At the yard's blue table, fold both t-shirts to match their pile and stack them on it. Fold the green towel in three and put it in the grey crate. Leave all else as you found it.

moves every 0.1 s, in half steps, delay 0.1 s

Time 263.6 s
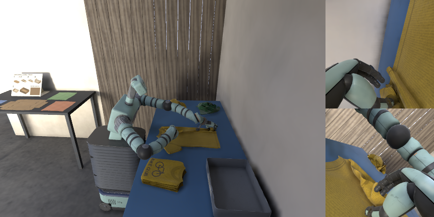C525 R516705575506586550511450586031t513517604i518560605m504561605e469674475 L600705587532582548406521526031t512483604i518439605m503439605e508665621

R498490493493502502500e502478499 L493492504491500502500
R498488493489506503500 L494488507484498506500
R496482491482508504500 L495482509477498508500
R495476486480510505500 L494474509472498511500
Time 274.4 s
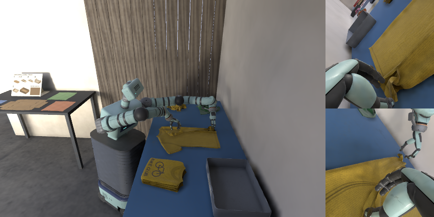C525 R522700582500600500597500523035t512515604i518563605m503563605e462632516 L601700593505600500499500600030t512482604i518439605m503439605e534662643

R500518500 L494510500
R498520501 L496512501
R498518501 L496512499
R498514501 L494508498
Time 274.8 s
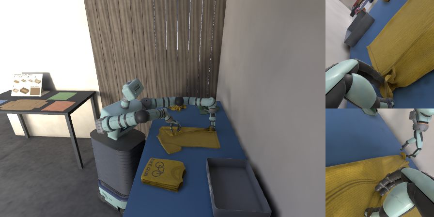C525 R522705583500600500597500523035t512515604i518563605m503563605e463636516 L601703593505600500499500600030t512482604i518439605m503439605e534663644

R498508501 L494504500
R498502499 L496500501
L496498501
hold
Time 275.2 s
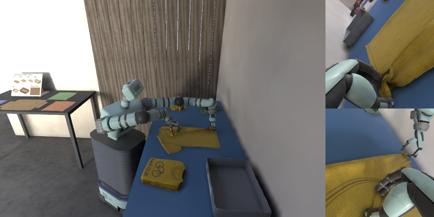C525 R522707583500600500597500523035t512515604i518563605m503563605e464637517 L601705593505600500499500600030t512482604i518439605m503439605e534664644

hold
hold
hold
L494496498
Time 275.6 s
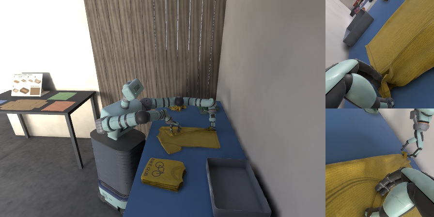C525 R522707583500600500597500523035t512515604i518563605m503563605e464637517 L601705593505600500499500600030t512482604i518439605m503439605e534664644

L493494494e501494488
hold
L494494498501500498500
hold
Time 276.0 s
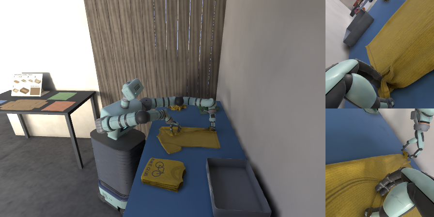C525 R522707583500600500597500523035t512515604i518563605m503563605e464637517 L601705592505600500499500600030t512482604i518439605m503439605e534663644

hold
R498498493 Lt500498500i500502500m500502500
R499496487 Lt500495500i500505500m500504500
R501496482 Lm500504500
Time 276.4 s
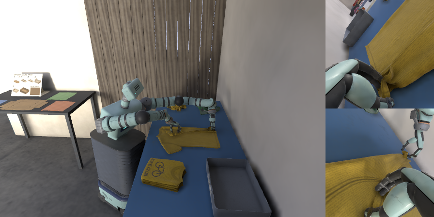C525 R522707582500600500597500523035t512515604i518563605m503563605e463637516 L601705592506600500499500600029t512482604i518440605m503440605e534663644

R500498477 Lt500496500i500505500m500505500
R501498473 Lt500496500i500505500m500505500
R503496474 Lt500496500i500505500
R503496474 Li500505500m500505500
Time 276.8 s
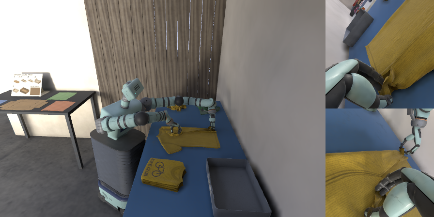C525 R523707578500600500597500523035t512515604i518563605m503563605e463638512 L601705592506600500499500600019t513477604i518445605m503445605e534663644

R503496474 Lt500496500i500505500m500505500
R502498476 Lt500496500i500505500
R502498476 Lt500496500i500505500m500505500
R502498476 Lt500496500i500505500m500505500
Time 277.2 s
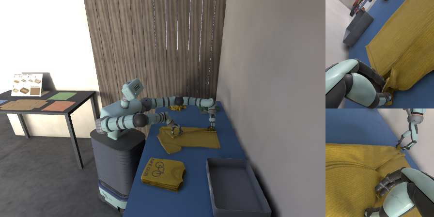C525 R524707571500600500597500523035t512515604i518563605m503563605e461638508 L601705592506600500499500600008t513472604i518452605m504451605e534663644

R502496476 Lt500496500i500506500m500505500
R501496480 Lt500496500i500506499m500505500
R499496487 Lt500495500i500506499m500505500
R498496493 Lt500494500i500506498m500505500
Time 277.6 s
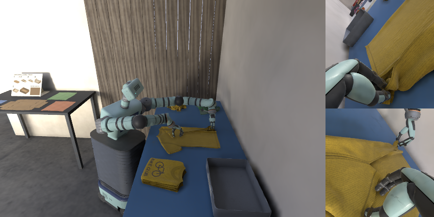C525 R525707567500600500597500523035t512515604i518563605m503563605e460639505 L601705592506600500499500600001t513470605i518457606m503456606e533663644

Lt500493499m500506499
Lt501484494i498511496m500506497
Lt503469485i497520490m501511493
Lt506460476i496527484m502514491
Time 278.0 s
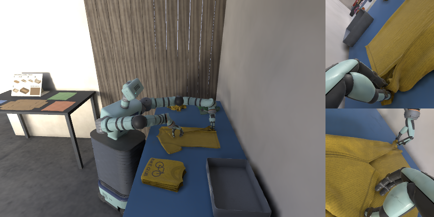C525 R525707566500600500597500523035t512515604i518563605m503563605e460639504 L601705592506600500499500600000t512469606i518457606m503460606e533663644

hold
L496496501
R498490499 L498492508
R499484498 L499486518
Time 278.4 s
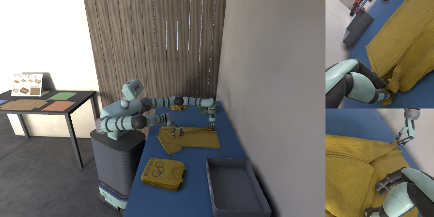C525 R525707566500600500597500523035t512515604i518563605m503563605e460639504 L601705592506600500499500600000t513469605i518457606m503461605e533663644

R498476493 L501484527
R498470491 L502484532
R499470487 L501486534
R500472484 L503492536
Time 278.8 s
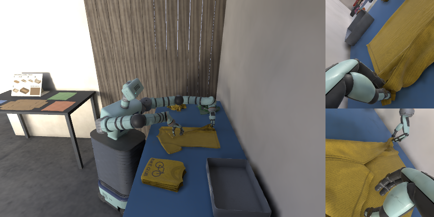C525 R526702565500600500597500523035t512515604i518563605m503563605e459637503 L602702599506600500500500600000t513469605i518457606m503462605e533662646

R501474482 L503498534
R501474480 L503502534e504516486
R502474476 L501508534e506520487
R503476474 L502516532
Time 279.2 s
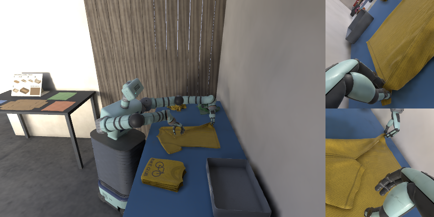C525 R527697560500600500597500523035t512515604i518563605m503563605e457635500 L604703606506600500500500600000t513469605i518457606m503462605e533663646

R502480478 L500514523
R500486484 L498508516
R499490489 L495502509
hold
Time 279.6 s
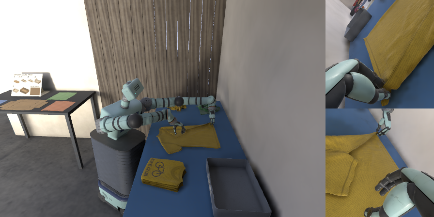C525 R528694556500600500597500523035t512515604i518563605m503563605e455634497 L605706611506600500499500600000t513469605i518457606m503462605e533665646

hold
hold
hold
hold
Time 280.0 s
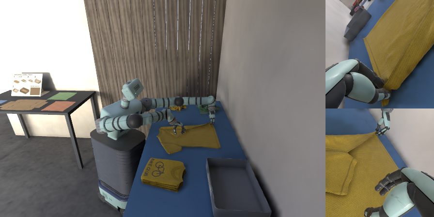C525 R528693556500600500597500523035t512515604i518563605m503563605e454633497 L605706611506600500499500600000t513469605i518457606m503462605e533665646

hold
L494488492502500501500
L494480484506500500500
L492472475508500500500
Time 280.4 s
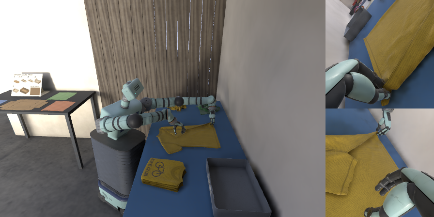C525 R528693556500600500597500523035t512515604i518563605m503563605e454633497 L605705610505600501499499600000t513469605i518457606m503462605e533665645

L490468468510500501500
L490468462511500499500
L490468460513500499500
L493470459513500499500
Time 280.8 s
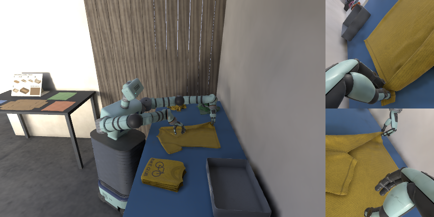C525 R528693556500600500597500523035t512515604i518563605m503563605e454633497 L604700604505600508499492600000t513469605i518457606m503462605e534661641

L493478459513500499500
L491490458515500500500
L491502458515500500500
L491512458515500500500
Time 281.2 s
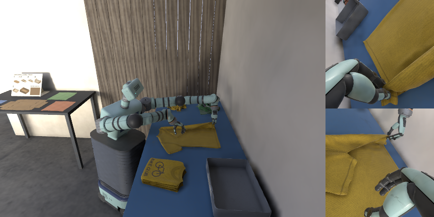C525 R528693556500600500597500523035t512515604i518563605m503563605e454633497 L604697594505598520500480598000t513469605i518457606m503462605e535658631

L490520460513500499500
L489524464511500497500
L488524468509500496500
L488520476507500498500
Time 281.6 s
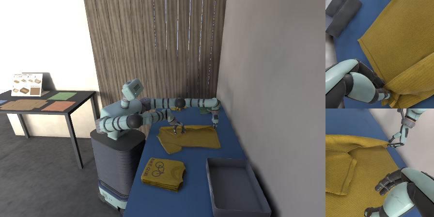C525 R528694556500600500597500523035t512515604i518563605m503563605e454633497 L603701587506596528499472596000t513469605i518457606m503462605e535658620

L490512485
L490504491
hold
L491496502
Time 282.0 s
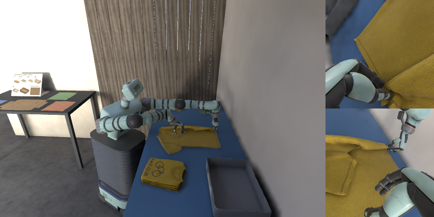C525 R528693556500600500597500523035t512515604i518563605m503563605e454633497 L603705583506595531499469595000t513469605i518457606m503462605e534660616

hold
hold
hold
hold
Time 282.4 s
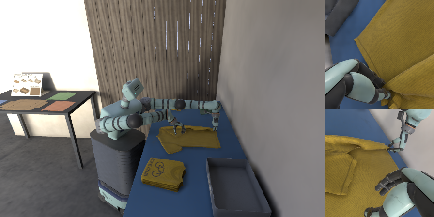C525 R528693556500600500597500523035t512515604i518563605m503563605e454633497 L603705583506595531499469595000t513469605i518457606m503462605e534660616

R498506522
R498516547
R497522565
R495526573
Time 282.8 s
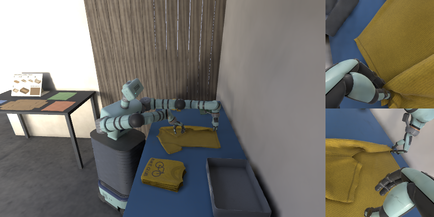C525 R528696561500600500597500523035t512515604i518563605m503563605e457634501 L603705583507595531499469595000t513469605i518457606m503462605e534660616

R496526569500500500500
R495524557e522514549
R495522540
R497518526
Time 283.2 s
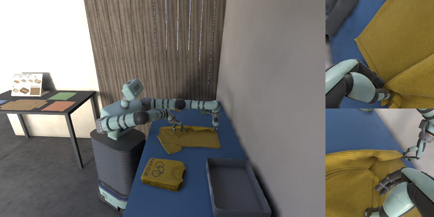C525 R528703577499600500597501523035t512515604i518563605m503563605e462636513 L603705583507595531499469595000t513469605i518457606m503462605e534660616

R497518512
R495516503
R496514499
R496510499
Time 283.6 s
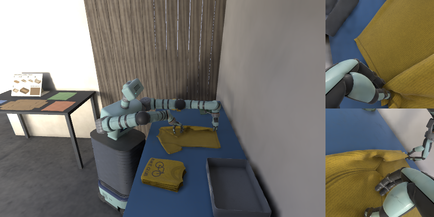C525 R528707579500600500597500523035t512515604i518563605m503563605e464639516 L603705583507595531499469595000t513469605i518457606m503462605e534660616

R496504499500502500500
R495500496500506500500 L490498499499502498500
R489498493500508500500 L489498495
R484496491501508498500 L491496494496500499500
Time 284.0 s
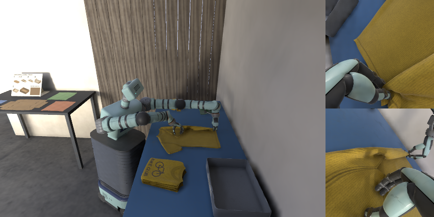C525 R527709579500600500598500520035t512515604i518563605m503564605e464639516 L603705583508595530500470595000t513469605i518457606m503462605e534660618

R481496486500508500500 L490496491
R479498484500510500500 L490498491496500499500
R481498485500510500500 L489498493
R484496483500508500500 L491498495497500497500
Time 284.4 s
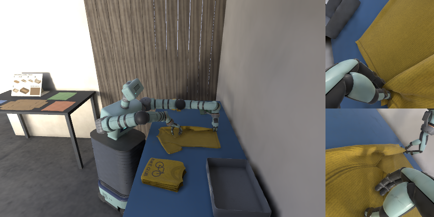C525 R523709576500600500599500513035t512515604i518563605m503564605e463637514 L603705580508596528500472596000t513469605i518457606m503462605e534661619

R486492482500506500500 L492496498
R491484481 L492496500498500499500
R493464479500502500500
R493448479
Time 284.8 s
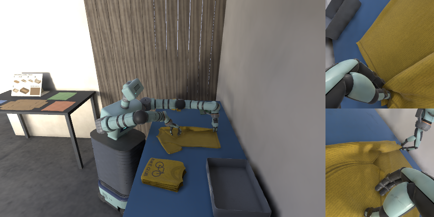C525 R521706572500600500600500510035t512515604i518563605m503564605e461635511 L602706580509596526499474597000t513469605i518457606m503462605e535662621

R494452484
R495464488
R496478493 L494496500
hold
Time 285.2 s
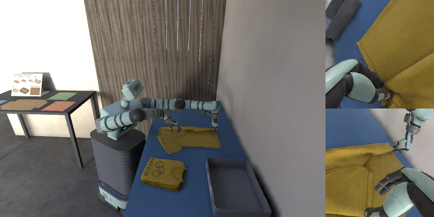C525 R521698569500600500600500509035t512515604i518563605m503564605e458629508 L602705580509596526499474597000t513469605i518457606m503462605e535662621

hold
hold
hold
hold
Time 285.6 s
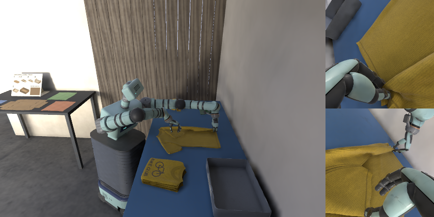C525 R521697569500600500600500509035t512515604i518563605m503564605e457629508 L602705580509596526499474597000t513469605i518457606m503462605e535662621

L491496502
L489496501
hold
hold
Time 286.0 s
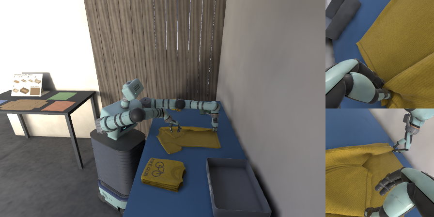C525 R521697569500600500600500509035t512515604i518563605m503564605e457629508 L602705580509596526499474597000t513469605i518457606m503462605e535662622

hold
hold
L494496498t505464480i497524487m501508494
L494496498498500499500t502481491i499509495m500497498
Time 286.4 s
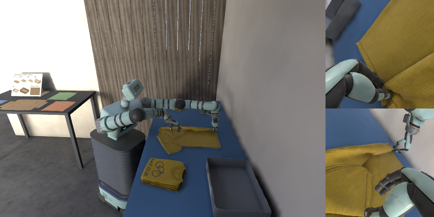C525 R521697569500600500600500509035t512515604i518563605m503564605e457629508 L602705580509596526499474597000t513469605i518457606m503462605e535662622

L493498496496500499500t500502498i500492500m500488501
L493498494494500498500t500511500i500486500m500485501
L494496492t500513500i499484499m500484501
L492496492496500499500i499489499
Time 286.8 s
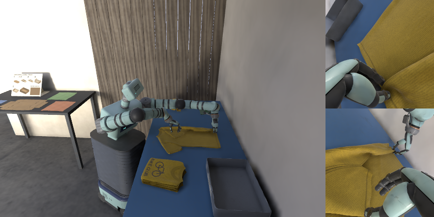C525 R521697569500600500600500509035t512515604i518563605m503564605e457629508 L602706578509597523499477597010t513472604i518449606m503450605e535662623

L490496491494500498500t500505500i500496500
L492496492494500498500t500501500m500499500
L492498492496500499500
L492496492494500498500i500501500
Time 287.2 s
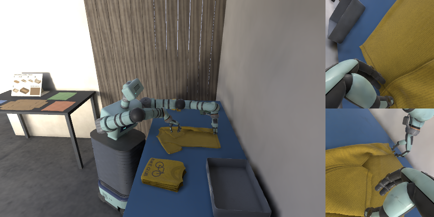C525 R521697569500600500600500509035t512515604i518563605m503564605e457629508 L602706576510598520499480598025t513480605i518442605m503442605e535663624

L490488491490496497500
L488480491486492498500
L486470492484488498500e499494533
L484460491482484499500
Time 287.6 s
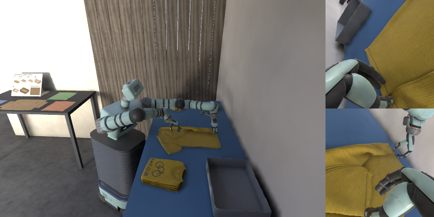C525 R521697569500600500600500509035t512515604i518563605m503564605e457629508 L600704574510599512495488599024t513479605i518442605m503443605e535664629

L481458495482484499500
L479464502485484500500
L478468513491482502500
L475470524496482505500
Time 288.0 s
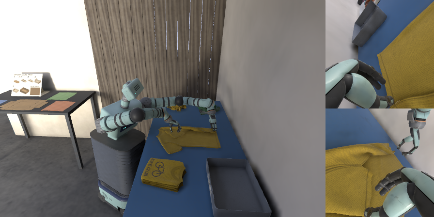C525 R521697569500600500600500509035t512515604i518563605m503564605e457629508 L597696573510599502482500598024t513479605i518442605m503443605e534661640

L467474537498482506500
L462474550498482506500
L457476561498482508500
L454478570498482508500
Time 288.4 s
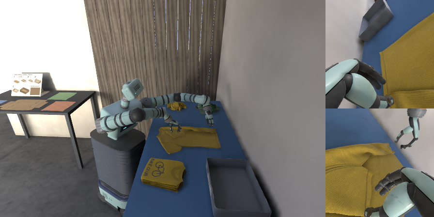C525 R521697569500600500600500509035t512515604i518563605m503564605e457629508 L590691582506600502468500595024t513479605i518442605m503443605e531657653

L451480582498482506500
L449482588498482506500
L455486573498486506500
L469490554499490504500
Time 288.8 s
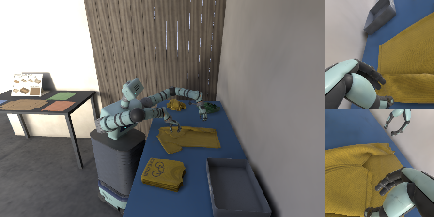C525 R521697569500600500600500509035t512515604i518563605m503564605e457629507 L581688598502600501456500590024t513479605i518442605m503443605e520650672

L484494529
hold
hold
hold
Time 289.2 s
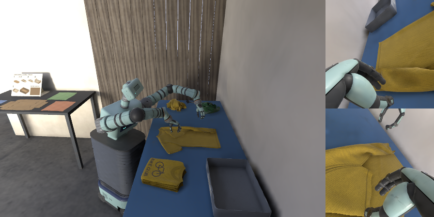C525 R521697569500600500600500509035t512515604i518563605m503564605e457629507 L577687605500600500452500588024t513479605i518442605m503443605e514646678

hold
hold
L500496500
hold
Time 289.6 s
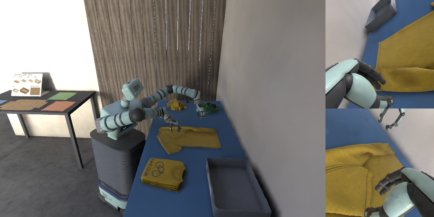C525 R521697569500600500600500509035t512515604i518563605m503564605e457629507 L577687605500600500453500588024t513479605i518442605m503443605e514646678

L500496500
L498496499
hold
hold
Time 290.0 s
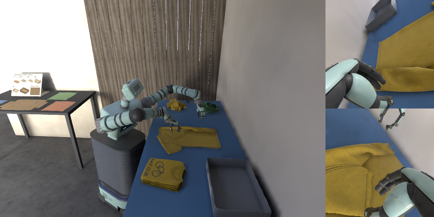C525 R521697569500600500600500509035t512515604i518563605m503564605e457629507 L577687605500600500453500588024t513479605i518442605m503443605e515646677

B502497496
B507487486
R497498495500500500500 B513476474
B516471469
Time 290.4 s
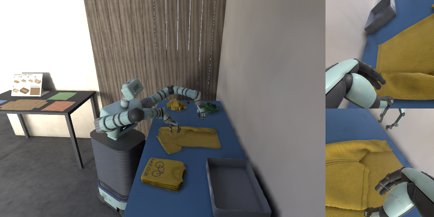C525 R520697563500600499600500506035t512515604i518563605m503564605e455629504 L577687598500600499455501589024t513479605i518442605m503443605e516646672

B513477474
hold
hold
hold
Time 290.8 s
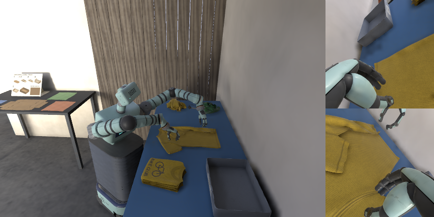C525 R516697543500600501600500500035t512515604i518563605m503564605e447629490 L575687574501600501461499592024t513479605i518442605m503443605e520646653

hold
hold
hold
hold
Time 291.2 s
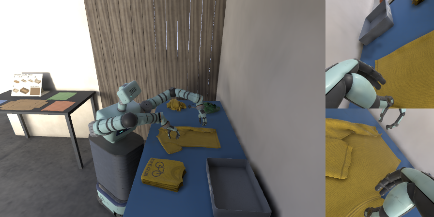C525 R516697545500600500600500500035t512515604i518563605m503564605e448629490 L576687577500600500460500592024t513479605i518442605m503443605e520646654

hold
hold
hold
R496498493500492500500t500504500i500496500m500497500 L501500490500502500500t500499500
